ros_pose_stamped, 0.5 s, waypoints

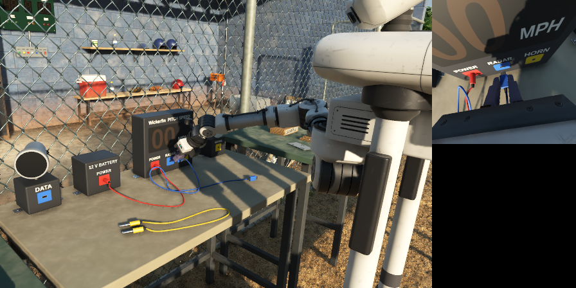R 922 -123 72, 70 -1 -71, 0 -100 1, 17. Base. Camera -30 729 500, 64 -72 -28, -74 -67 4
pose: {position: {x: 0.9217, y: -0.1225, z: 0.0716}, orientation: {x: 0.925, y: 0.000, z: 0.379, w: 0.005}}
gripper: {position: 0.0169}
base: {forward: 0.0000, left: 0.0000, turn_left: 0.000}

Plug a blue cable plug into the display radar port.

pose: {position: {x: 0.9349, y: -0.1222, z: 0.0570}, orientation: {x: 0.925, y: 0.000, z: 0.380, w: 0.006}}
gripper: {position: 0.0080}
base: {forward: 0.0002, left: 0.0000, turn_left: 0.000}
